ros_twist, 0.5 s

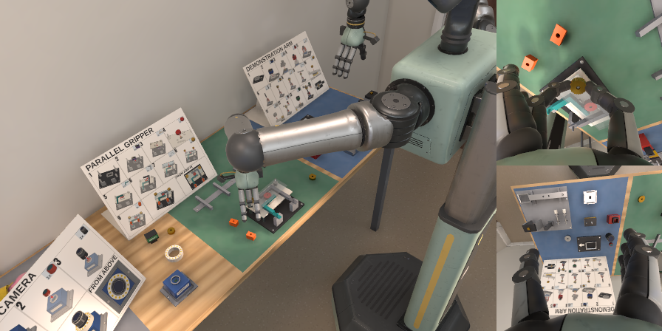R 447 -188 343, 0 0 -100, 0 100 0, 126, tips 0 -75 145, 23 74 147, 0 74 147, -23 74 147. L 461 372 76, -1 1 -100, 74 -68 -1, 18, tips 0 17 144, 23 -92 138, 0 -18 145, -23 -91 139. Base. Camera -268 995 1098, 56 -49 -67, -71 -69 -9

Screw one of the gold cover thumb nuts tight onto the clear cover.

right_twist: {linear: {x: 0.002, y: 0.002, z: 0.000}, angular: {x: 0.00, y: 0.00, z: 0.00}}
right_gripper: {position: 0.126}
right_thumb: {thumb_x: 0.000, thumb_y: 0.000, thumb_z: 0.000}
right_index: {index_x: 0.000, index_y: 0.000, index_z: 0.000}
right_middle: {middle_x: 0.000, middle_y: 0.000, middle_z: 0.000}
right_ring: {ring_x: 0.000, ring_y: 0.000, ring_z: 0.000}
left_twist: {linear: {x: 0.002, y: 0.002, z: 0.000}, angular: {x: -0.01, y: 0.01, z: -1.01}}
left_gripper: {position: 0.000}
left_thumb: {thumb_x: 0.000, thumb_y: 0.000, thumb_z: 0.000}
left_index: {index_x: 0.000, index_y: 0.021, index_z: 0.011}
left_middle: {middle_x: 0.000, middle_y: 0.000, middle_z: 0.000}
left_ring: {ring_x: 0.000, ring_y: 0.013, ring_z: 0.008}
cmd_vel: {linear: {x: 0.001, y: 0.000}, angular: {z: -0.001}}
